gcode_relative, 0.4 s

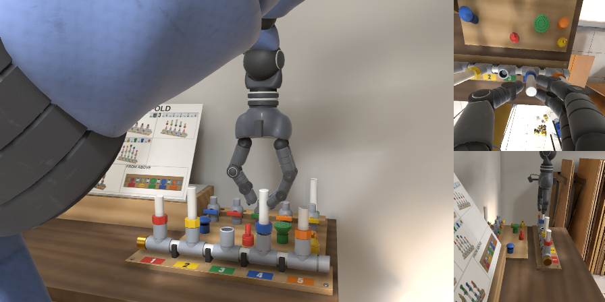R 589 -179 983, 0 0 -100, 25 -97 0, 21, tips 0 -23 176, 15 21 178, -15 21 178. Camera -35 -471 1168, 85 51 -14, 51 -86 -1

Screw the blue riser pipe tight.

G91 G1 X-1.6 Y-0.9 Z0.3 A0.2 B0.0 C26.3 S21.8
